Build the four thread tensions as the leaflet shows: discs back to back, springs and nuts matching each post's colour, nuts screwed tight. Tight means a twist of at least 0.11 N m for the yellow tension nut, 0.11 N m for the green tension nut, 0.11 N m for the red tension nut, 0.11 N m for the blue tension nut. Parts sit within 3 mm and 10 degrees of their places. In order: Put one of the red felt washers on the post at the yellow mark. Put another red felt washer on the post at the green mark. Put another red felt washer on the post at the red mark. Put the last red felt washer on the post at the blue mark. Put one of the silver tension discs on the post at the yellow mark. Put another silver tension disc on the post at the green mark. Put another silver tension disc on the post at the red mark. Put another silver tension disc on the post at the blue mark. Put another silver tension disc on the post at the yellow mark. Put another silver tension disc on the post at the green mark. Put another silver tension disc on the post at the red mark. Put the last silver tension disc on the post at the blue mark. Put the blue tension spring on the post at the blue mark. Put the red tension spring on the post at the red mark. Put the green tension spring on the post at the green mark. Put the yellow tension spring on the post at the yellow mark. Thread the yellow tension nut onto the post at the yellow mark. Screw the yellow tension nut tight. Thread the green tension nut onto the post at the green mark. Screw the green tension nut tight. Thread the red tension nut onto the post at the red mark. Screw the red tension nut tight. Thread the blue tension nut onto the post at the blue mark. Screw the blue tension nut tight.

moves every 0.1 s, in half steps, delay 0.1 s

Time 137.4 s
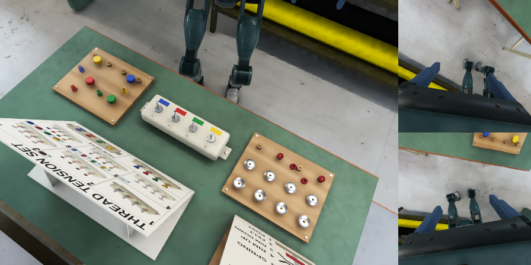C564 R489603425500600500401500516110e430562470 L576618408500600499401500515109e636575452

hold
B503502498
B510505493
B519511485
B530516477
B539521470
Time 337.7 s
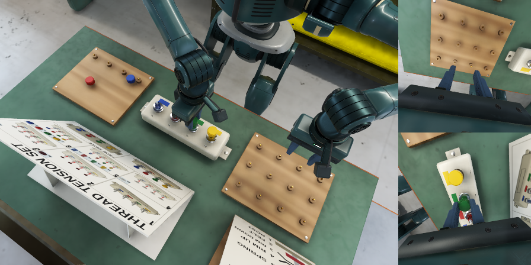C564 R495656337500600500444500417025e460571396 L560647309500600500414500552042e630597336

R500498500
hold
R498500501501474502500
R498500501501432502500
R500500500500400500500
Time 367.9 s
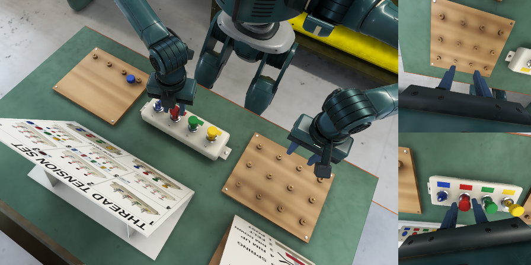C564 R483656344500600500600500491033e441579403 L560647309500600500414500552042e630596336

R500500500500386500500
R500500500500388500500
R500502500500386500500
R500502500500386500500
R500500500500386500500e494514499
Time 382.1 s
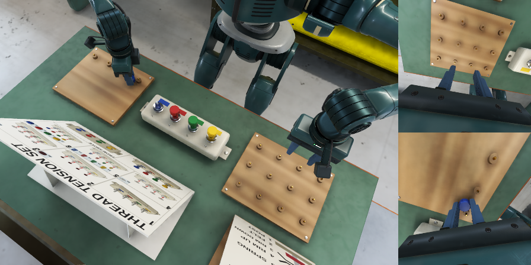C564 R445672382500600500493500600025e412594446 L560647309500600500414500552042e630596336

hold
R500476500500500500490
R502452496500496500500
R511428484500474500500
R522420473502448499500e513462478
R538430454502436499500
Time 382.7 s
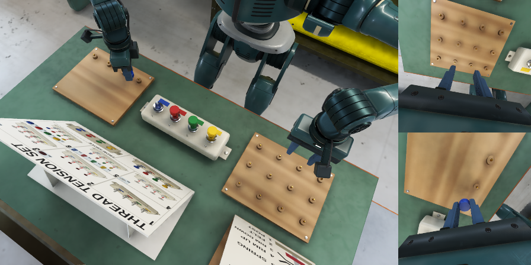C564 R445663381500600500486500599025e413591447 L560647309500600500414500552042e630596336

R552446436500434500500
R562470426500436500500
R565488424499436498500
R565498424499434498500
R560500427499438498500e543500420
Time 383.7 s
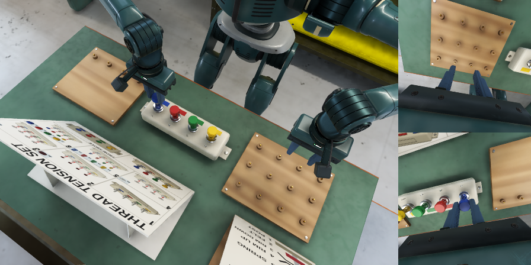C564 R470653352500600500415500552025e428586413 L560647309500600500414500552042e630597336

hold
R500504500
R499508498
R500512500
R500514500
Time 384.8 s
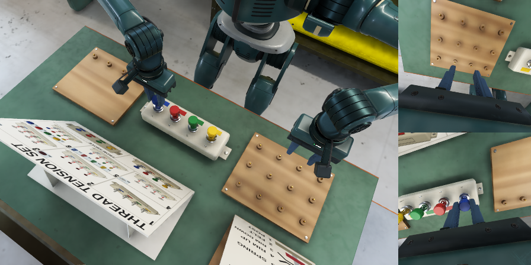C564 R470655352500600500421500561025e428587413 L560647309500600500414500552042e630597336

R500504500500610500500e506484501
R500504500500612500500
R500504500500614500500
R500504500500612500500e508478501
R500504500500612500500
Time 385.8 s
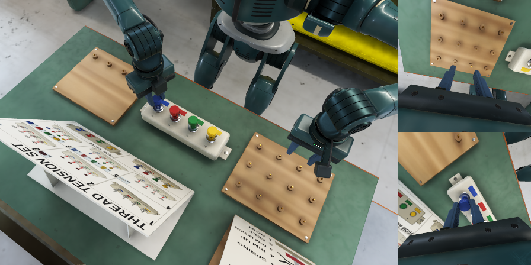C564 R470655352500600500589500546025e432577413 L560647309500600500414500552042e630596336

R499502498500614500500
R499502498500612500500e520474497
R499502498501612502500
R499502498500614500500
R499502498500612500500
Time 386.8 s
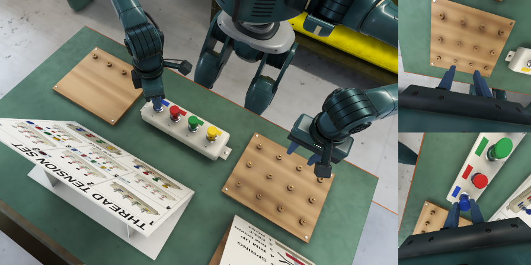C564 R470655352500600500512500401025e439568413 L560647309500600500414500552042e630596336

R500502500500612500500
R500502500501604502500
R500502500501568502500
hold
R500502500500504500500
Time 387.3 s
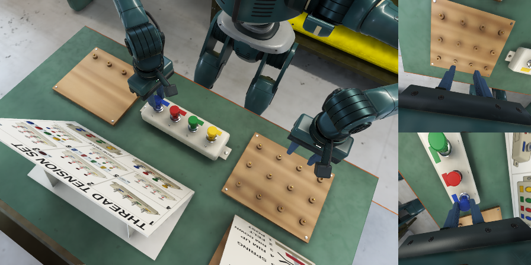C564 R470655352500600500437500423025e442566412 L560647309500600500414500552042e630597336

hold
hold
R500500500500498500510
R500500500500490500508
R501500502500452500500
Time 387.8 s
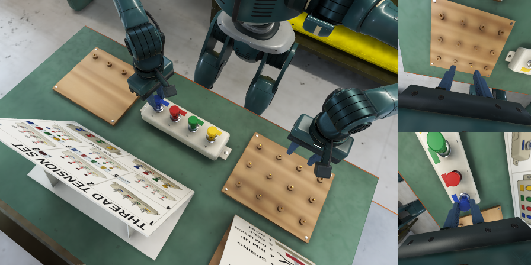C564 R470655352500600500438500421033e442566412 L560647309500600500414500552042e630597336

R501500502500412500500
R500500500500390500500
R499500498500388500500
R500500500500386500500
R500502500500386500500
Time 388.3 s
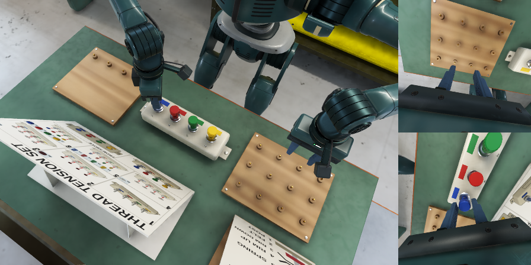C564 R470655352500600500516500401033e437571413 L560647309500600500414500552042e630597336

R500502500500386500500
R500500500500386500500
R500500500500386500500
R498500501500386500500e490518500
R500500500500384500500
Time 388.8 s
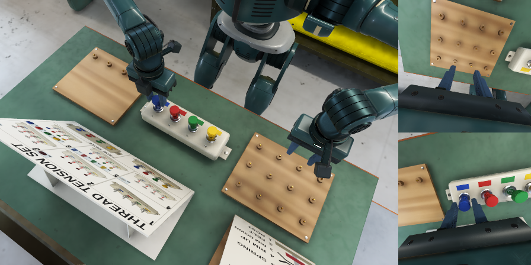C564 R470655352500600500596500474033e431580413 L560647309500600500414500552042e630597336

R500500500500386500500
R500502500500386500500
R500502500500386500500
R500500500500386500500e494514499
R500500500500386500500
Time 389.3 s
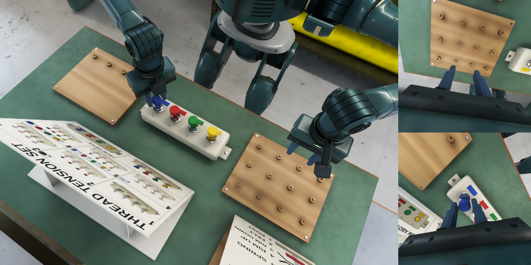C564 R470655352500600500578500562033e429584413 L560647309500600500414500552042e630596336

R500500500500386500500
R500500500500384500500
R500500500500386500500
R500500500500386500500e496512501
R500500500500386500500
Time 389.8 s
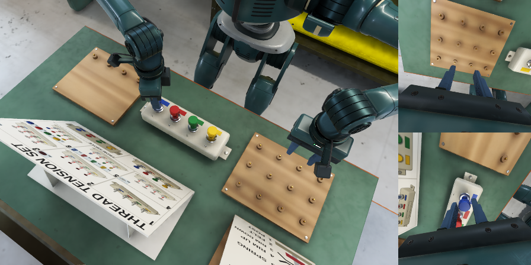C564 R470655352500600499476501597033e427589413 L560647309500600500414500552042e630596336

R500500500500384500500
R500502500501384502500
R500500500500384500500
R500500500502386499500e499508498
R500500500500386500500
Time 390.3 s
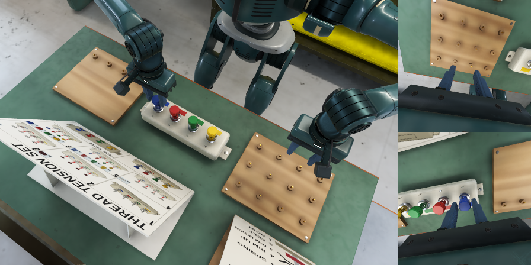C564 R470655352500600500408501538033e426593413 L560647309500600500414500552042e630596336

R500500500500386500500
R500502500500392500487
R500500500500434500500
R500500500500486500500
R500500500500546500500
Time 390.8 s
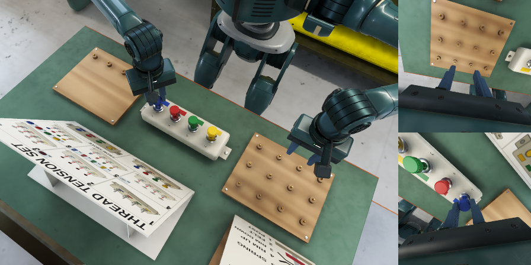C564 R470655352500600500408500460026e426595413 L560647309500600500414500552042e630596336

R500500500501590502500e504484499
R500500500501610502494
R500500500500612500500
R500500500498612501500
R500500500498616501500e506484498
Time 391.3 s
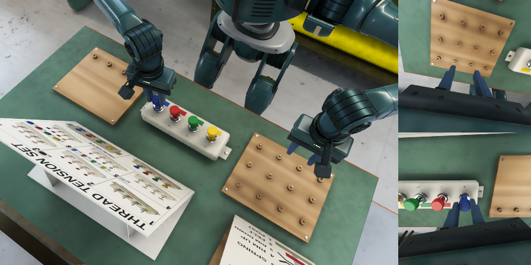C564 R470655352501600500409501541025e426593413 L560647309500600500414500552042e630596336

R500500500500616500500
R500500500500614500500
R500500500500614500500e506480501
R500498500500614500500
R500500500501614502500
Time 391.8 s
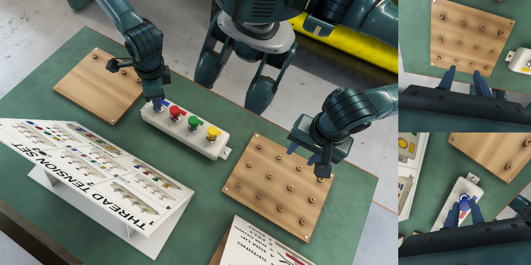C564 R470655352500600500490500599025e427589413 L560647309500600500414500552042e630596336

R500498500500614500500
R500498500500614500500
R500498500500614500500e507478502
R500498500500614500500
R500498500500614500500
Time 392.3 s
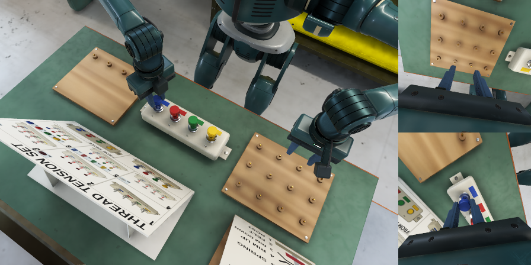C564 R470655352500600500586500551025e429584413 L560647309500600500414500552042e630596336

R501498502500614500500
R501498502500614500500e512476499
R501498502500614500500
R501498502500614500500
R501498502500614500500
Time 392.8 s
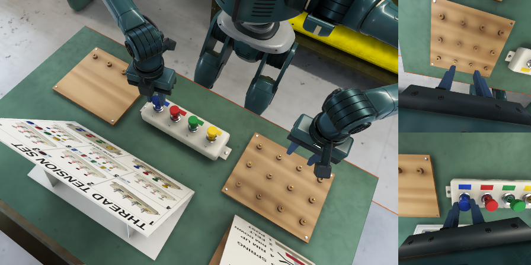C564 R470655352500600500588500452025e432579413 L560647309500600500414500552042e630596336

R501498502500614500500e517474500
R501498502500614500500
R501498502500614500500
R501498502500614500500
R503498500500614500500e523470498
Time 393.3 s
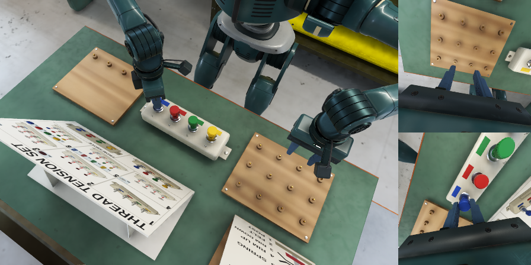C564 R470655352500600500514500401025e435574413 L560647309500600500414500552042e630597336

R503498500500614500500
R503498500500604500500
R503498500500568500500
hold
R502498499500504500500
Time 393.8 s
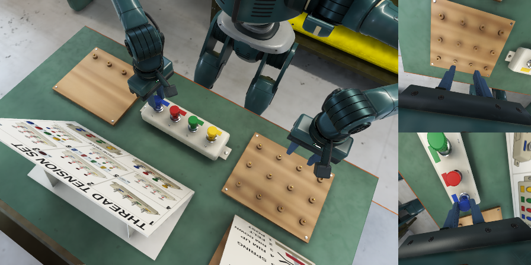C564 R470655352500600500437500422025e440567412 L560647309500600500414500552042e630597336

hold
R502498499500498500510
R502498499500498500508
R500498500
hold
R498500501500492500500
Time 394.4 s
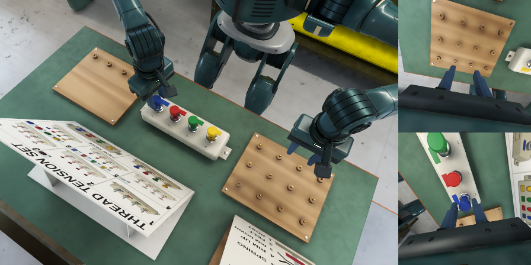C564 R470655352500600500437500422033e441567412 L560647309500600500414500552042e630597336

R498500501500454500500
R500500500500412500500
R500502500500390500500
R500502500500386500500
R498500501500386500500
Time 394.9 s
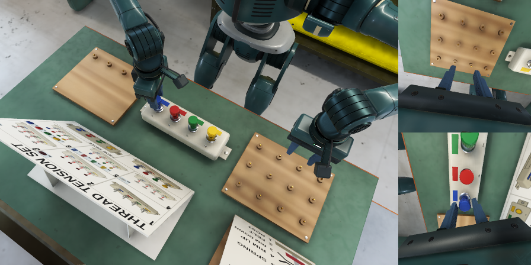C564 R470655352500600500495500400033e436573413 L560647309500600500414500552042e630597336

R500500500500386500500
R500500500500386500500e486520501
R500502500500384500500
R500500500500386500500
R500502500500386500500
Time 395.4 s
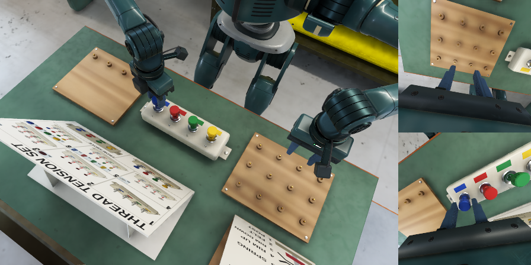C564 R470655352500600500577500437033e432578413 L560647309500600500414500552042e630596336

R500500500500386500500
R500500500502384499500e491518502
R500500500502386499500
R500500500500386500500
R498500501500386500500
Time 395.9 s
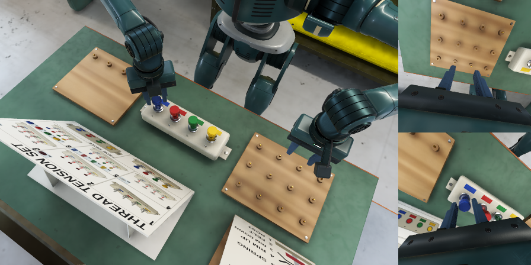C564 R470655352500600500594500535033e430583413 L560647309500600500414500552042e630597336

R500500500500384500500e493516500
R500502500500386500500
R500500500500386500500
R500500500502384499500e494514502
R500500500502384499500
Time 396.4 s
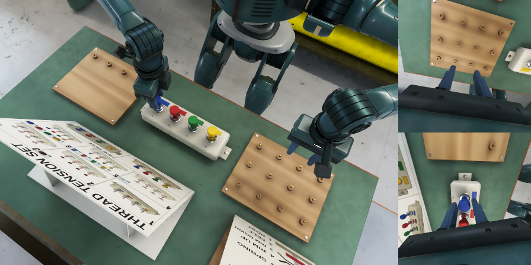C564 R470655352500600500507500600033e427589413 L560647309500600500414500552042e630596336

R500500500500386500500
R500500500500386500500
R500500500500386500500e497510500
R500502500500386500500
R500500500500384500500
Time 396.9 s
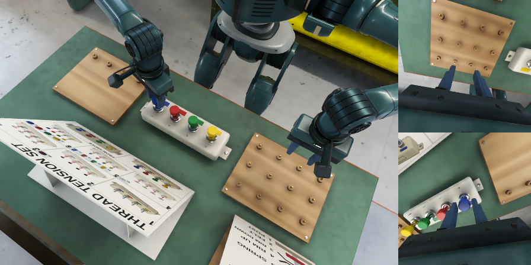C564 R470655352500600500424500565033e426592413 L560647309500600500414500552042e630596336

R500500500500386500500
R500500500502386499500e500508497
R500500500500394500486
R500500500500434500500
R500500500500486500500
